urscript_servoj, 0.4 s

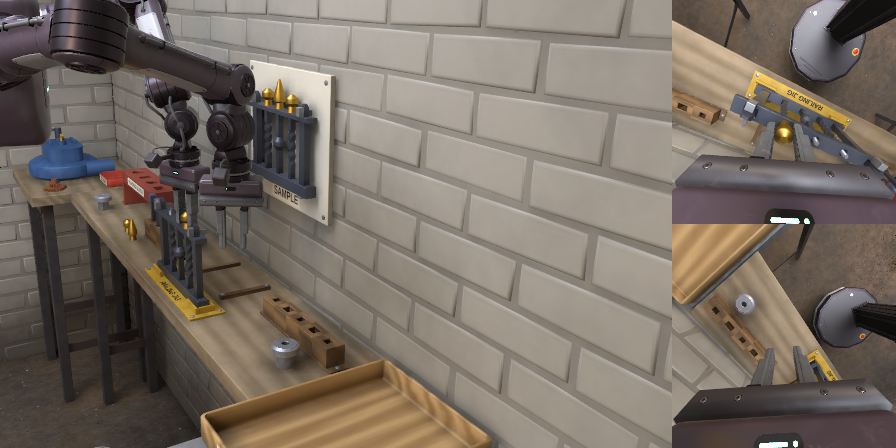R joints 114 66 -129 109 -71 4 61, 431 -340 1040, 0 1 -100, -94 35 1, 26. L joints 110 -11 -124 93 -50 18 -134, 390 -92 1011, 0 0 -100, -51 86 0, 25. Torso joints 869. Base. Camera 159 -1477 1458, 37 88 -31, 93 -38 3
servoj([1.9925, 1.1469, -2.2431, 1.9016, -1.2432, 0.0741, 1.0688]) # right
rq_move(195) # right
servoj([1.9199, -0.1998, -2.1712, 1.6216, -0.8805, 0.3064, -2.3457]) # left
rq_move(198) # left
set_torso([0.869])
set_base([0.000, 0.000, 0.0000])

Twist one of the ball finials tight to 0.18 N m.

servoj([1.9924, 1.1460, -2.2428, 1.9004, -1.2432, 0.0749, 1.0686]) # right
servoj([1.9716, -0.2410, -2.2260, 1.6253, -0.8035, 0.3517, -2.6553]) # left
rq_move(172) # left
set_base([0.000, 0.000, -0.0001])
